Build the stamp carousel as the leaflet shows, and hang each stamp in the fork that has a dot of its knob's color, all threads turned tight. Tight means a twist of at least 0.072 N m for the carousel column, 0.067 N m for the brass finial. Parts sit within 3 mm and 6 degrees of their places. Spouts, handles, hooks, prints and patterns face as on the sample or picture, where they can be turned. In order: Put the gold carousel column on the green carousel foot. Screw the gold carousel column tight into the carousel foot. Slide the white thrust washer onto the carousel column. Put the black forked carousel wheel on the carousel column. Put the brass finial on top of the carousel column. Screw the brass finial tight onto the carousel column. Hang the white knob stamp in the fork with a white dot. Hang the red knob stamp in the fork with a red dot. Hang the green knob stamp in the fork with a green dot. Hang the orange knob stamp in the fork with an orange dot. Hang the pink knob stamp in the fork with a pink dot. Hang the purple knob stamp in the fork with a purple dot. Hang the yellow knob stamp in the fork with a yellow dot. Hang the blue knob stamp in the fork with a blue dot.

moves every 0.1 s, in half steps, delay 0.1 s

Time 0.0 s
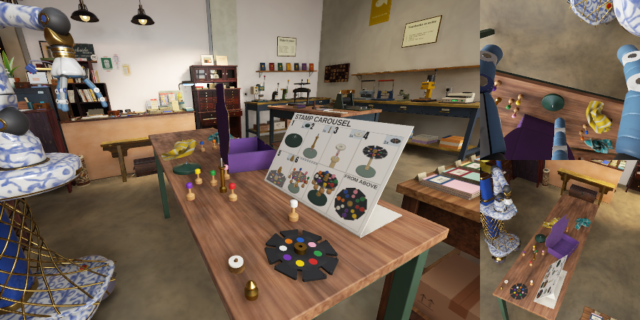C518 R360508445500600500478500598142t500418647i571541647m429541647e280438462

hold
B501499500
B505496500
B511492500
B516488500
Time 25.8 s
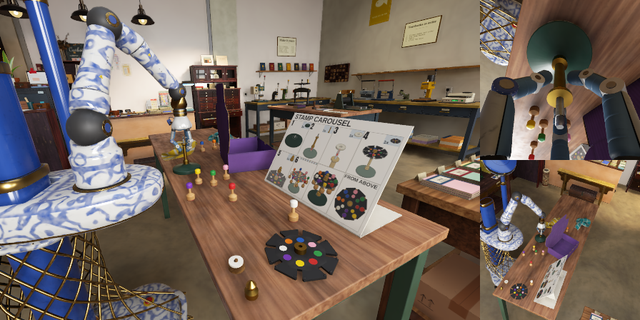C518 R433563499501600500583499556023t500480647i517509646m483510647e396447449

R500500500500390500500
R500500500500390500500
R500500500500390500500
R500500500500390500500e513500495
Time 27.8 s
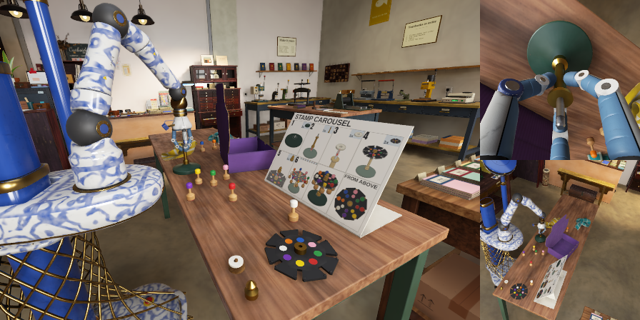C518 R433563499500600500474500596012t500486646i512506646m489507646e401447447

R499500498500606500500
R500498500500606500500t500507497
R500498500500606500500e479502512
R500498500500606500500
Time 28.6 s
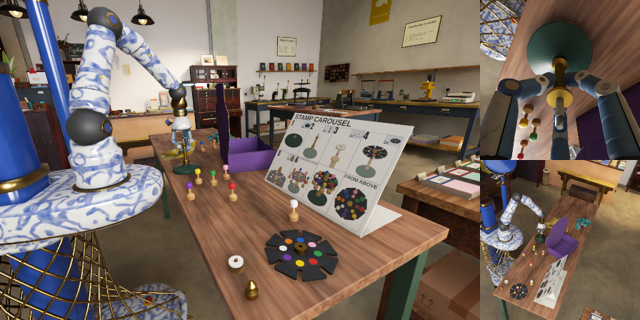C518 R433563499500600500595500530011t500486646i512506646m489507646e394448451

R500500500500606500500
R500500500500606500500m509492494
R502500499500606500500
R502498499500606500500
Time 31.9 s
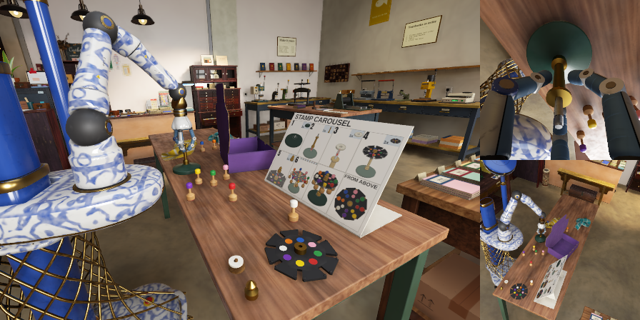C518 R433563499500600500595500470024t500480647i517510647m483510646e391449453

R499500498500388500500e519494488
R500500500501388502500
R500498500501390502500
R500498500500390500500
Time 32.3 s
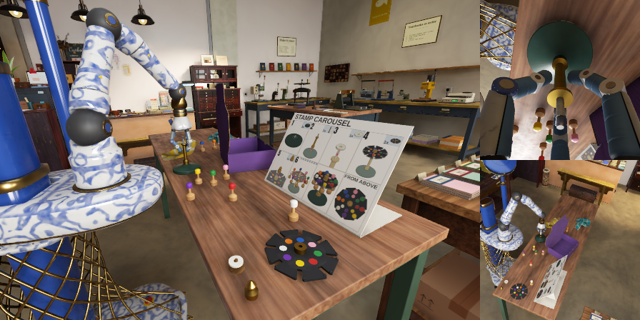C518 R433563499500600500588500547024t500480647i517510647m483510646e395448450

R500500500500390500500
R498500501500390500500
R500500500500390500500
R499500498500390500500e512498493
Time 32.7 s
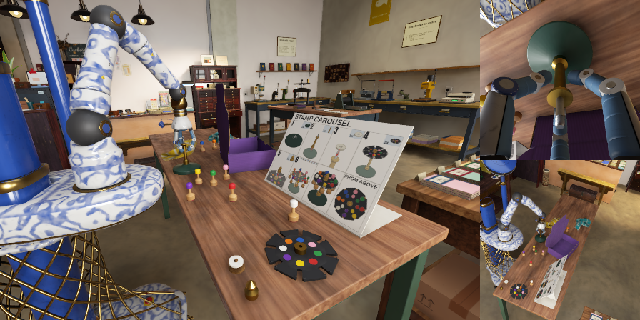C518 R433563499500600500528500596024t500480647i517510647m483510646e400447448

R500500500500390500500
R500498500500390500500
R500498500500390500500
R500500500500392500500
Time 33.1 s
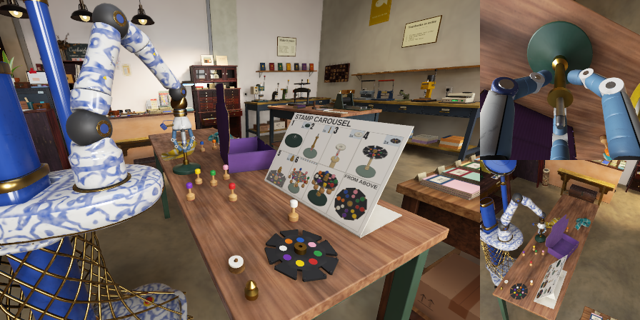C518 R433563499500600500451500587024t500480647i517510647m483510646e403447446

R500500500500406500500
R500500500500426500500t500503500i497498500m502499500
R500498500502452499500t500505500i495497500m504497500
R500498500502474499500t500505500
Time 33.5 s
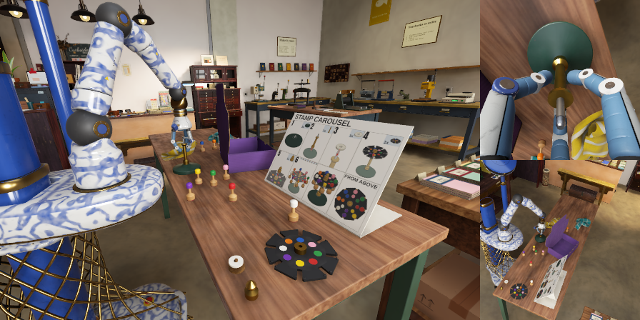C518 R433563499500600500413500549019t500483647i515509647m485509646e406447445

R500500500500494500500t500505500i495497500m504497500
R500500500498508501500t500504500m504498500
R500500500500530500500t500503498i495497497m504498498
R500500500500554500500t500506496i491495494m507496495e486500508
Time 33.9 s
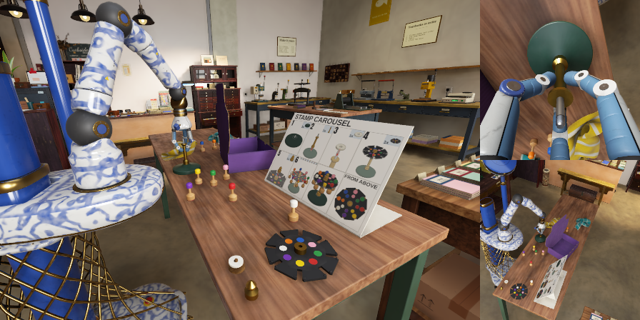C518 R433563499500600500415500553013t500486647i513507648m488508647e406447445

R500500500500580500500
R500500500500598500500m507495496
R500498500500606500500t500506497i490495495m508495496
R500498500500606500500t500507496i489495494m509494495
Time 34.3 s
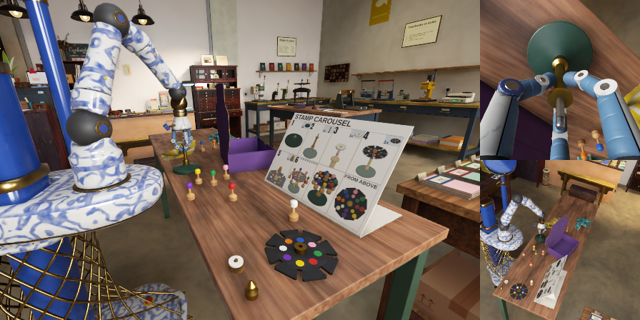C518 R433563499500600500465500594012t500486646i512506646m488507646e402447446

R502498499500606500500t500507497
R502498499500606500500
R502498499500606500500e478502510
R502498499500606500500
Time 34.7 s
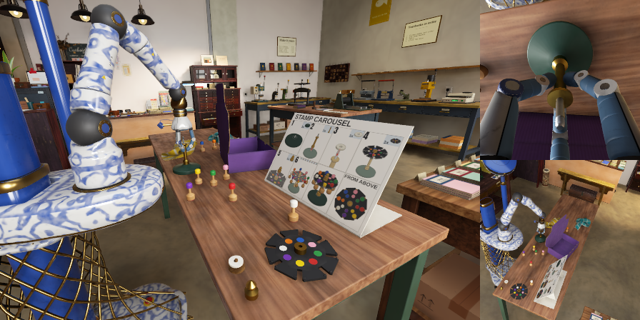C518 R433563499500600500539500592011t500486646i512506646m488507646e399447448

R500500500500606500500
R502500499500606500500
R501498497500606500500
R501498497500606500500
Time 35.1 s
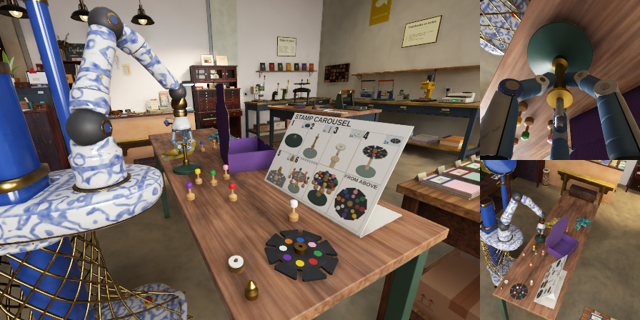C518 R433563499500600500592500539011t500486646i512506646m488507646e395448450

R502500499500606500500e475506514
R502500499500606500500
R502498499500606500500
R501500497500606500500
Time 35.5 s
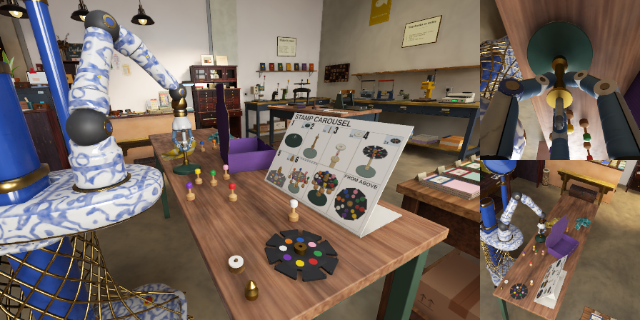C518 R433563499500600500593500464011t500486646i512506646m488506646e390449453

R501500497500606500500
R501498497499606498500t500508496i489497495m508495496e468512517
R502500499499606498500
R502500499500606500500
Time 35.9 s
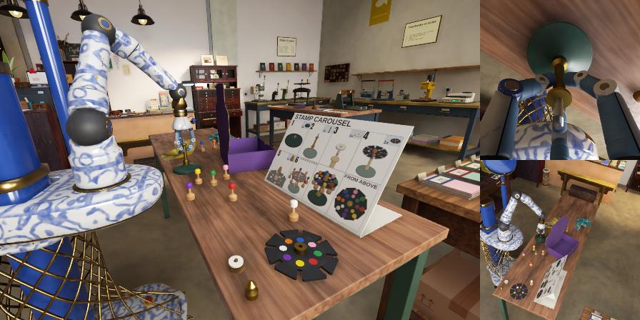C518 R433563499500600500543500410011t500486646i511506646m487506646e384451456

R501500497500606500500
R501500497500606500500
R501500497500606500500i491496495m510495494e463524525
R502500499500604500500
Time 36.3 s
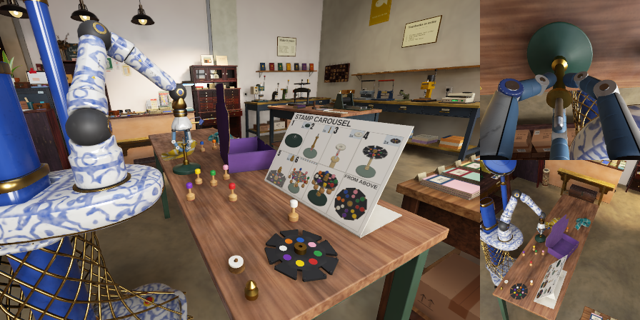C518 R433563499500600501468500405011t500486646i510507646m487506646e378455460

R502500499498590501500
R502500499500570500500
R502500499500540500500
Ri492494495
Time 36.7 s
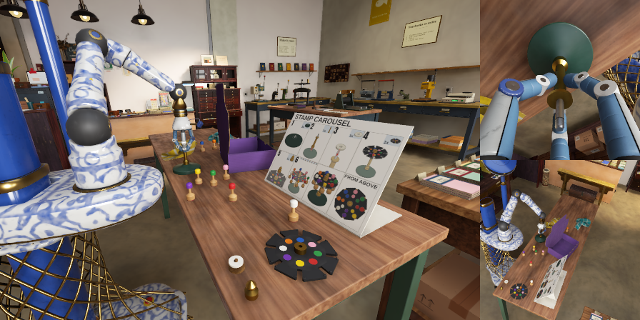C518 R433563499500600500426500433011t500487646i510507646m487507646e373459464

Rt500505498i493495496m509495496
R501498497499500498500t500506497i492494495m510495495
Rt500507497m511495494
hold
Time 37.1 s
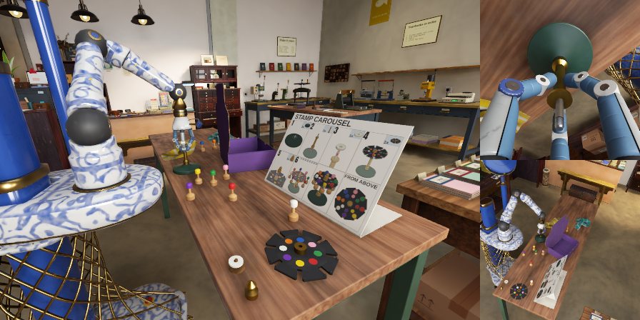C518 R433563499500600500425500434011t500487646i511507646m487507646e373459464

Rt500505498i494495497m509496496
R502498499500496500500t500502499i498498499m503499499
R502498499500492500500t500499500i501500500m499500500
R502500499500484500500t500498500i501501500m499501500
R500500500500474500500t500498500i502501500m499501500
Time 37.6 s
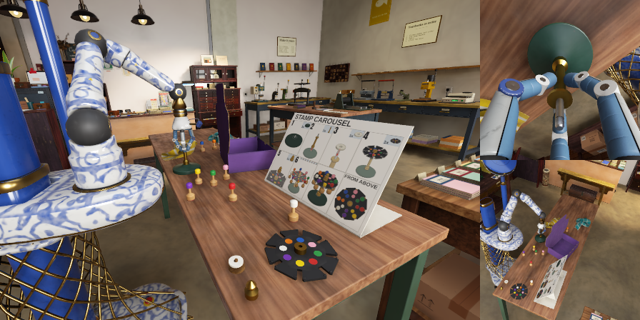C518 R433563499500600500427500431014t500486646i512508646m485508646e373458464

R499500498500452500500t500497500i502501500m499501500
R499500498500428500500t500497500i503501500m498501500
R500500500500406500500
R500498500500394500500i503501500m499501500
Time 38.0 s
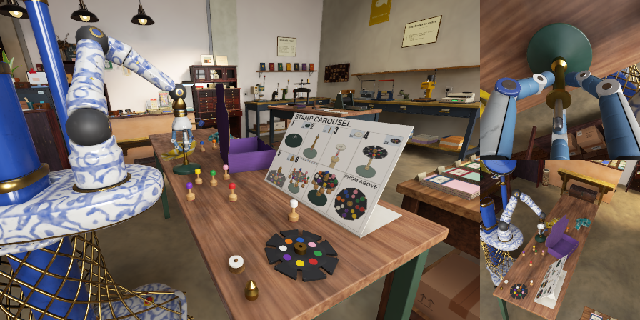C518 R433563499500600500460500408019t500483646i514509646m483509646e378455460

R500498500500390500500t500499500
R500498500500388500500t500498500i502501500
R498500501500388500500e528488483
R500500500500388500500
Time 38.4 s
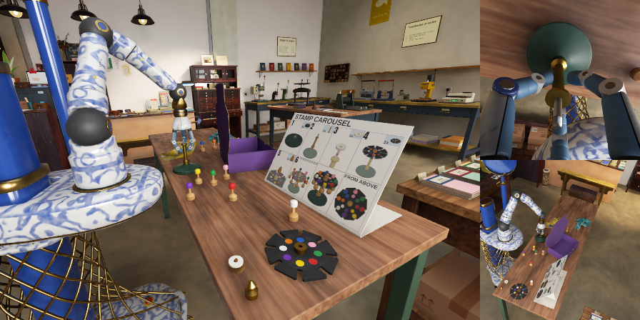C518 R433563499500600500538500407023t500481646i516510646m483509646e385451456

R500500500500388500500
R500498500500388500500
R500498500500390500500
R500498500500390500500
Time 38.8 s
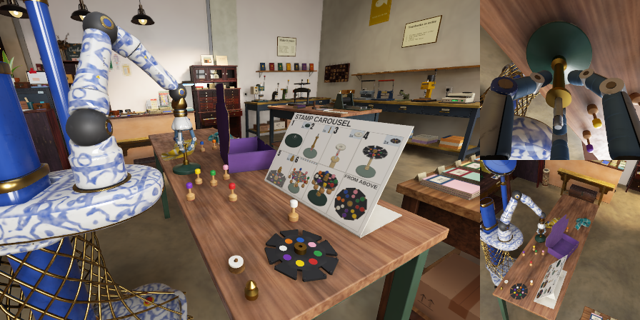C518 R433563499500600500593500463023t500480646i517510646m483509646e391449452

R500500500500388500500
R500500500500388500500e518496491
R500500500500388500500
R500500500500388500500
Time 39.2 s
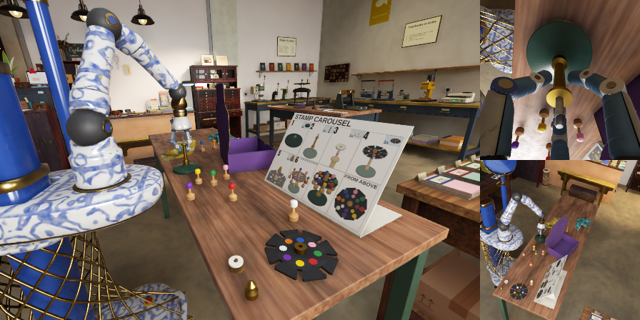C518 R433563499500600500591500541024t500480646i517510646m483509646e395448450

R499500498500390500500
R499498498500388500500
R500498500500388500500
R500500500500388500500
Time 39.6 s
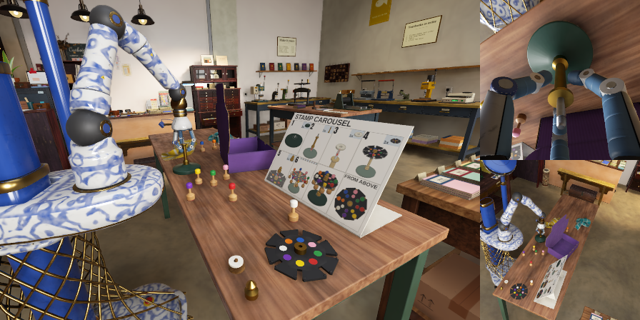C518 R433563499500600500533500594024t500480646i517510646m483509646e400447447

R498500501500388500500e513500495
R500500500500388500500
R500500500500390500500
R500500500500390500500
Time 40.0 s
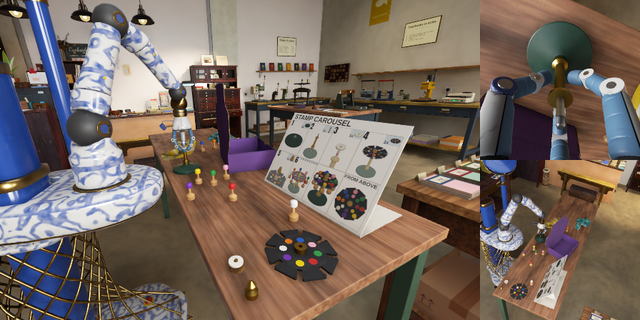C518 R433563499500600500455500589024t500480646i517510646m483509646e403447446

R500498500500388500500
R500498500500388500500
R500500500500388500500
R500500500502390499500e510500494
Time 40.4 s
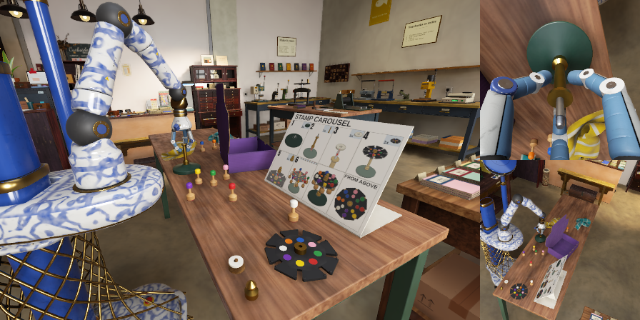C518 R433563499500600500404500529024t500480646i517510646m483509646e407447444

R500500500502406499500
R500498500500424500500t500502500i498498500m502499500
R500498500500452500500t500504500i496497500m504498500
R500500500500474500500m504498500
